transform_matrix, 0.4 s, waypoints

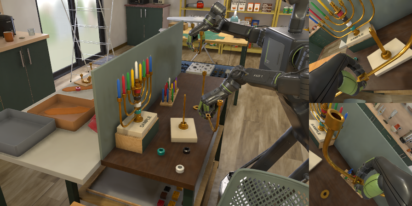R 455 -158 1170, -1 0 -100, 100 -4 -1, 14, tips 14 31 124, 24 60 125, 6 61 125, -10 43 56, -22 42 51. L 459 218 975, 2 -1 -100, -100 5 -2, 15, tips 14 -32 124, 22 -61 125, 5 -61 125, -10 -42 56, -22 -42 51. Base. Camera 750 1222 1542, -5 -89 -45, -100 5 0
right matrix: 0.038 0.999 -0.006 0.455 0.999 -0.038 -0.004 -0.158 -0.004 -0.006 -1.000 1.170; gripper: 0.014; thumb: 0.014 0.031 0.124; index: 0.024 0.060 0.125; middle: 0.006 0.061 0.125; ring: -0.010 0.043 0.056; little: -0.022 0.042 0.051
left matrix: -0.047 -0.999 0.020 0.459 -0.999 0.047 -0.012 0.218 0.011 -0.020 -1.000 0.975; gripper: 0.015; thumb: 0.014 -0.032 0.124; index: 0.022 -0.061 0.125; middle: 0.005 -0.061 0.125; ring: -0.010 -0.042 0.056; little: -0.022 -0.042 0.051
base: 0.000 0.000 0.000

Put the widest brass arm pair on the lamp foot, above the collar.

right matrix: 0.038 0.999 -0.005 0.454 0.999 -0.038 -0.003 -0.158 -0.003 -0.005 -1.000 1.171; gripper: 0.000; thumb: 0.017 0.062 0.110; index: 0.021 0.045 0.118; middle: 0.005 0.044 0.117
left matrix: -0.047 -0.999 0.021 0.458 -0.999 0.047 -0.012 0.218 0.011 -0.021 -1.000 0.976; gripper: 0.000; thumb: 0.017 -0.063 0.110; index: 0.020 -0.041 0.117; middle: 0.005 -0.047 0.118; ring: -0.010 -0.043 0.056; little: -0.021 -0.041 0.051
base: 0.019 0.017 -0.029
